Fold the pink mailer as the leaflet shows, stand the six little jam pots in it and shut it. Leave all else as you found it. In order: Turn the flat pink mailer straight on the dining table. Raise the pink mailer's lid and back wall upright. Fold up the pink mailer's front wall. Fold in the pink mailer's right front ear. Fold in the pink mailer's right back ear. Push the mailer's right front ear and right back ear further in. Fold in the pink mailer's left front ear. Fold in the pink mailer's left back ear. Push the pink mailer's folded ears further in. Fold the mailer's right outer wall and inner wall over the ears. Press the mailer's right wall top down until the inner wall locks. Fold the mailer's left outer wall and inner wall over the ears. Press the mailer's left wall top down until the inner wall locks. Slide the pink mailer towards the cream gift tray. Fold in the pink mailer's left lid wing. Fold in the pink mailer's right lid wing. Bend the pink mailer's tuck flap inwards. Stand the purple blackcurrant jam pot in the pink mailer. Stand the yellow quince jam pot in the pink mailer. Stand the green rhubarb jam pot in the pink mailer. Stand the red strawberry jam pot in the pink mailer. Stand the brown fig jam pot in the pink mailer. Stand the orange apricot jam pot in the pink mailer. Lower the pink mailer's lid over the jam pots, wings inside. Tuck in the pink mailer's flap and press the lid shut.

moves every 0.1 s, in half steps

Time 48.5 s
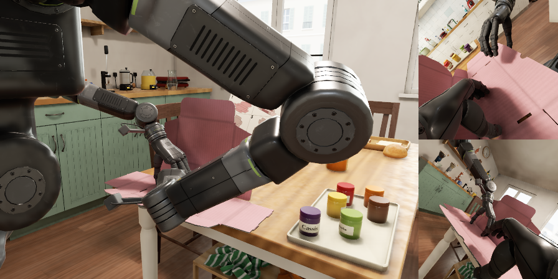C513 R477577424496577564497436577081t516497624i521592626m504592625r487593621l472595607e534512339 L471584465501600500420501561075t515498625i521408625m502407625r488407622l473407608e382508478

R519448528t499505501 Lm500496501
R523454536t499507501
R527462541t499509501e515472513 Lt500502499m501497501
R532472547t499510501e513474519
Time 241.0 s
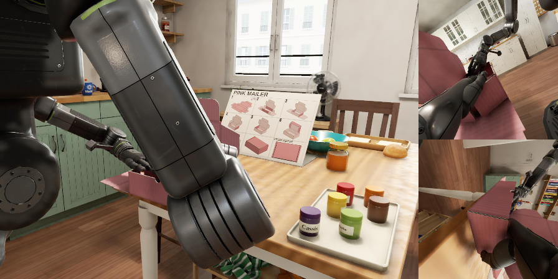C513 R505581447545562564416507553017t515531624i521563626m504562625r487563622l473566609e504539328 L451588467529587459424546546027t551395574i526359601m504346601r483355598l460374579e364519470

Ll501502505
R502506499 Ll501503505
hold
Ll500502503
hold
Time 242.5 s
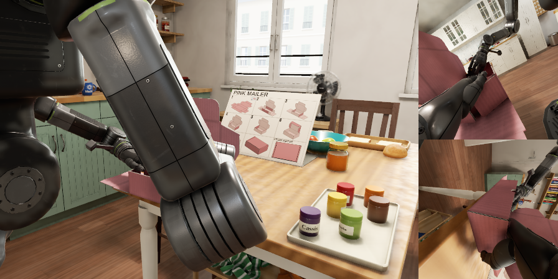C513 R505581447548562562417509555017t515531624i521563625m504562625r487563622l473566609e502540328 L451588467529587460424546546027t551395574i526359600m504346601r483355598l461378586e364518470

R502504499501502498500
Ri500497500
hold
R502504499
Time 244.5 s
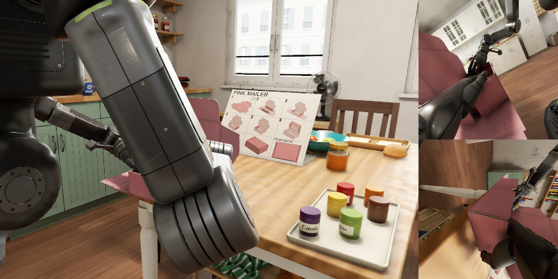C513 R505581446550562561418510557017t515531624i521563625m504563625r487563622l473566609e500541328 L451588467529587460424546546027t552395575i526359601m504346601r483355598l460378586e364518470

Lt497499500l500500499
Lt500501500l499498497
R502504499501500498500
Lt502501500l500499499
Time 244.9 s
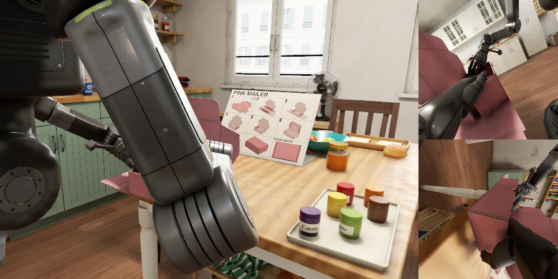C513 R505581446550562560418510557017t515531624i520563625m504563625r487563622l473566609e500541328 L451588467529587460424546546028t551395574i526359600m504346601r483355598l460376584e364518470

R503504497501502498500 Lt501500500l500499499
Lt502500500
Ri501497500 Lt501500500
R502504499 Lt499500500
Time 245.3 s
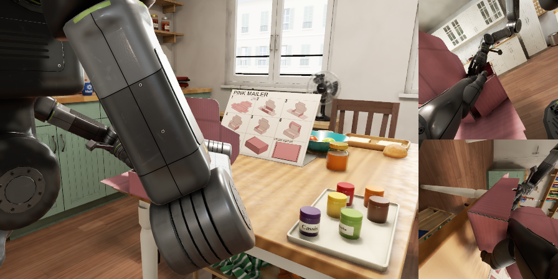C513 R505581446551562560419511558017t515531624i521563626m504563625r487563622l473566609e499541328 L451588467529587460424546546028t552395574i526359600m504346601r483355598l460376583e364518470

hold
hold
Ri500498499 Ll500500501
R502504499501500496500 Lt501500501
Ll500502503
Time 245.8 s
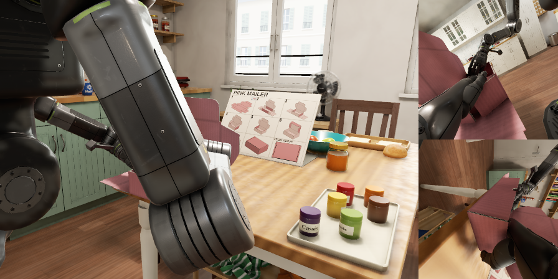C513 R506581446552562560419511558017t515531624i522562625m504563625r487563622l473566609e499541328 L451588467529587460424547546027t552395574i526359600m504346601r483355598l460375583e364518470

R503504497i499498499 Lt500500501
Ll500503503
Ll500503503
Lt500501500l500502501
Ri500498500 Ll500499498
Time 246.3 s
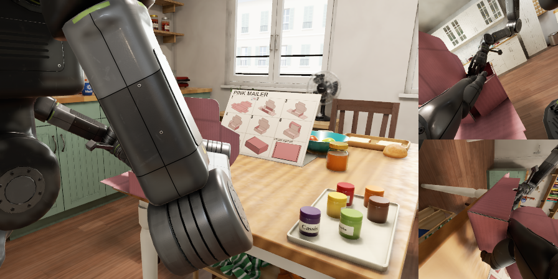C513 R506581446552562559419512558017t515531624i521563625m504563625r487563622l473566609e499541328 L451588467529587460424546546028t551395574i526359600m504346601r483355598l460379587e364518470

hold
Lt501500500l500499499
Lt502501500
Lt501500500
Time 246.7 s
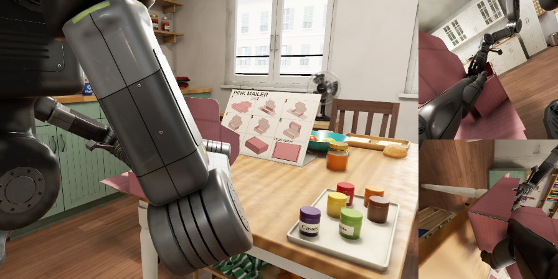C513 R506581446552562559419512558017t515531624i521563626m504563625r487563622l473566609e499541328 L451588467529587460424546546028t552395574i526359600m504346601r483355598l460378585e364518470

Ri500497499
Li500501500
Lt499500500
Li501497496
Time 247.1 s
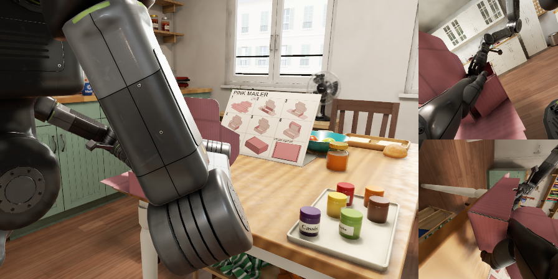C513 R506581446552562559419512558017t515531624i521563625m504563625r487563622l473566609e499541328 L451588467529587460424547546026t551395574i526362604m504346601r483355598l460378585e364518470

R502506499
R502508499
R502510499 Lt501500501i500496495
R503512497501500498500 Lt502501501
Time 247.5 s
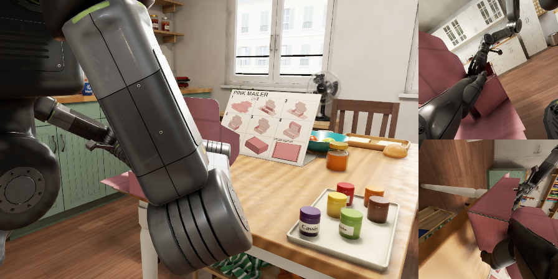C513 R506581446552562559419511558017t515531624i521562625m504563625r487563622l473566609e499542328 L451588467529587460424546546027t552395574i527360601m504346601r483355598l460378585e364518470

Lt499500501
Lt499500500
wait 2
R505512497i500498500
hold
R505514497
R505516497
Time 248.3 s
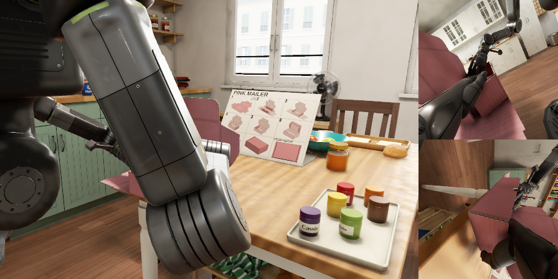C513 R505581446552562559420512558017t515531624i521562626m504563625r487563622l473566609e499542329 L451588467529587460424546546027t551395574i526359601m504346601r483355598l460378585e364518470

Ri500499499
R505516497
hold
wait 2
R505516497 Ll501500501
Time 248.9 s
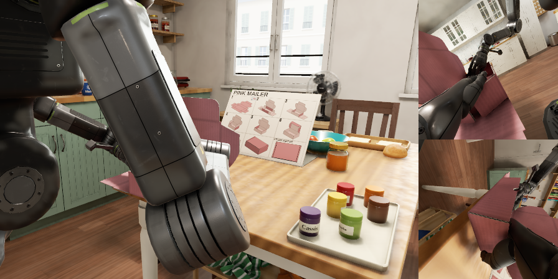C513 R505582446552563558420512559017t515531624i521563625m504563625r487563622l473566609e498542329 L451588467529587460424546546027t551395574i526359600m504346601r483355598l460378585e364518470

R505518497
hold
R505520497 Ll499500500
Ri501499500 Ll499500501
hold
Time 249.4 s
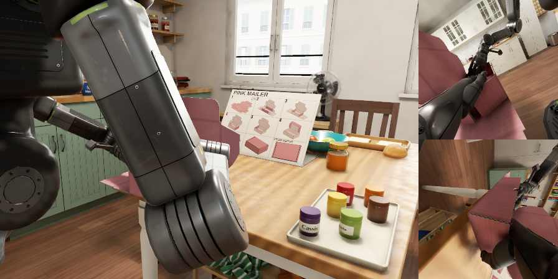C513 R505582446552563558420512559017t515531624i521562625m504563625r487563622l473566609e498542329 L451588467529587460424546546027t551395574i526359600m504346601r483355598l460377585e364518470

Ll500500501
Ll500499499
Ri499500501
Ll500499499
R507516496 Ll500502502
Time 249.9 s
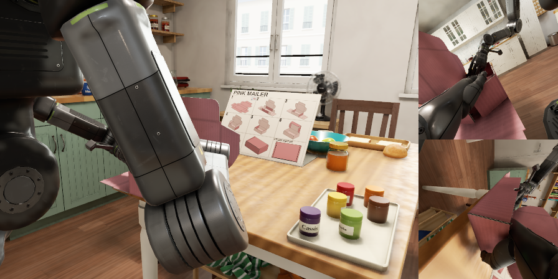C513 R505582446552563558420512559017t515531624i521563626m504563625r487563622l473566609e498542329 L451588467529587460424546546027t551395574i526359600m504346601r483355598l460377586e364518470

R507512496
R507508496i500500499e507494490 Ll500501501
R506506495e507494490 Ll500498498
R505504497e507496490
R505500497 Ll500500499
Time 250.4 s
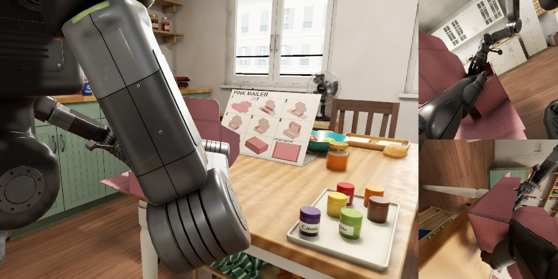C513 R505582446552563558420512559018t515531624i521563625m504563625r487563622l473566609e499542329 L451588467529587460424546546027t551395574i526359600m504346601r483355598l460377585e364518470

R505500497 Li500501500l500501501
Ll500500499
Li500497496l499499498
hold
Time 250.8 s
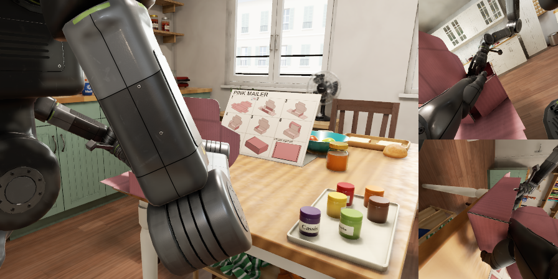C513 R506581446552562558420512559018t515531624i521563625m504563625r487563622l473566609e499542329 L451588467529587460424546546026t551395574i526362603m504346601r483355598l460377584e364518470

Ri500498500 Ll499500500
Li501496495l500499499
R503502497502500499500
R505502497 Ll501500500
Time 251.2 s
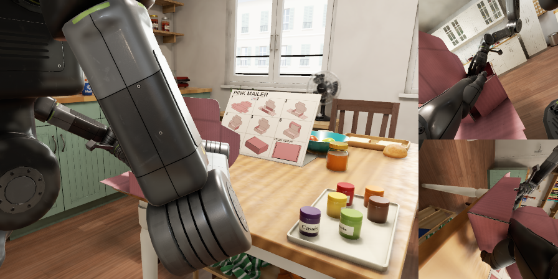C513 R506581446553562559420512559017t515531624i521563626m504563625r487563622l473566609e498542328 L451588467529587460424546546027t551395574i526359601m504346601r483355598l460376583e364519470

R505504497501500498500i500498499
R505504497501500498500 Ll500500501
hold
Ll500501502
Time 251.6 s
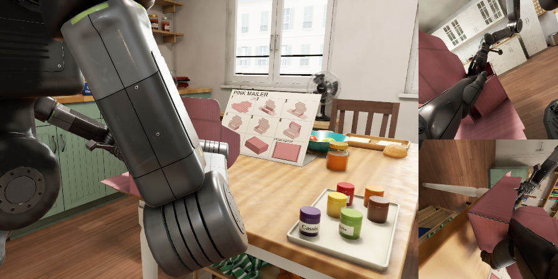C513 R506581446554561558421513560017t515531624i521563625m504563625r487563622l473566609e498542328 L451588467529587460424546546027t551395574i527359601m504346601r483355598l460375583e364518470

Ll500502502
Ll500503503
Rm501500500
R503502497501500498500 Lt500500501l499500500
hold
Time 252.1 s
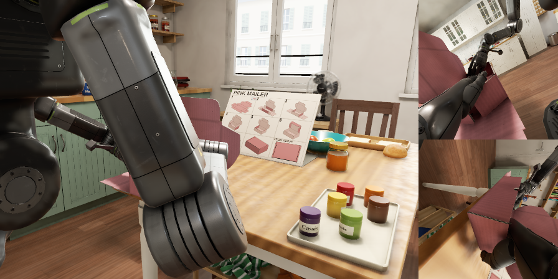C513 R506581446554561558421513560018t515531624i521563625m505563625r487563622l473566609e498542328 L451588467529587460424546546027t552395574i527359600m504346601r483355598l460378586e364518470

R505502497501502498500i500497500 Ll500499499
Lt498500500
Rm499500499 Lt499500500
R503504497501500498500 Lt499500500
